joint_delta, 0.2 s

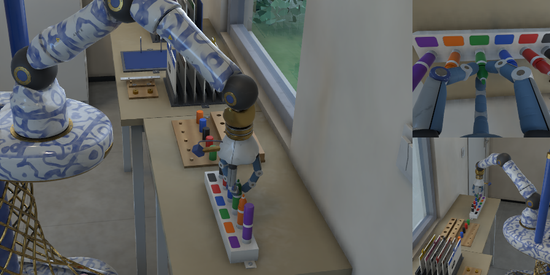R joints 7 47 -15 76 18 61 -108, 604 -127 101, 1 9 -100, 13 99 9, 15, tips 0 -13 145, 14 8 146, -15 8 146. Torso joints 509. Base. Camera 758 -1243 867, -18 85 -49, 98 22 3

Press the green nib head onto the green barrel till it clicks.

R490473492491490534529513t500489501i508505500m493505500 B500500500
